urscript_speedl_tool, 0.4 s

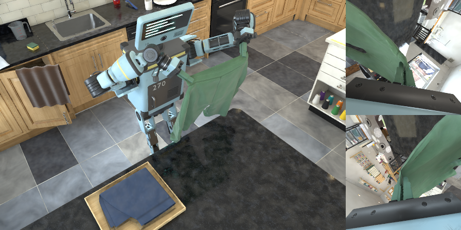R 46 764 1022, 79 57 -21, -40 75 53, 3. L 314 763 1212, -7 56 -82, 37 -75 -55, 3. Base. Camera 2229, -3 69 72, 100 4 0

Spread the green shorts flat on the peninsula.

speedl(in_tool([0.076, -0.126, 0.128, 0.00, 0.00, 0.00]), a=5) # right
rq_move(247) # right
speedl(in_tool([0.079, 0.128, 0.127, 0.00, 0.00, 0.00]), a=5) # left
rq_move(254) # left
set_base([-0.001, 0.000, 0.000])
